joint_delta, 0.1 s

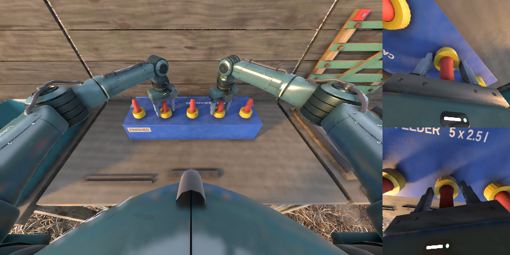R joints 83 21 -85 63 83 -89 -159, 581 -136 154, 0 1 -100, 35 -94 -1, 65. L joints 81 19 -82 62 80 -92 75, 580 123 154, 0 1 -100, -54 84 1, 65. Torso joints 428. Base. Head 0 48. Camera 108 0 554, 67 0 -74, 0 -100 0

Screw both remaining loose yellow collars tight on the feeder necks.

R504501492500507504527501 L501500499500501500481500 E500499
